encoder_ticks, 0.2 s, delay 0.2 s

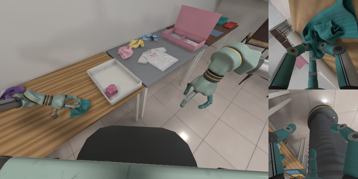R joints 89 61 -87 124 -114 106 26, 377 -258 1000, -10 14 -98, -99 -6 10, 89, tips 0 -53 147, 46 26 146, -46 26 147. L joints 56 74 -93 80 -42 59 54, 425 391 830, 24 -74 -63, -19 60 -78, 3, tips 0 15 147, 6 -4 146, -5 -5 146. Torso joints 399. Base. Head 3 52. Camera 100 5 1427, 62 3 -79, 5 -100 0
3065,2747,1058,3454,755,3256,2339,89,0,-53,147,46,26,146,-46,26,147,2682,2894,986,2953,1570,2718,2660,3,0,15,147,6,-4,146,-5,-5,146,399,0,0,2048,2080,2635

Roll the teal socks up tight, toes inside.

3065,2747,1058,3454,755,3256,2339,90,0,-53,147,46,27,146,-46,27,147,2672,2892,989,2944,1581,2717,2649,0,0,3,141,-8,4,136,8,4,137,399,0,0,2048,2080,2635
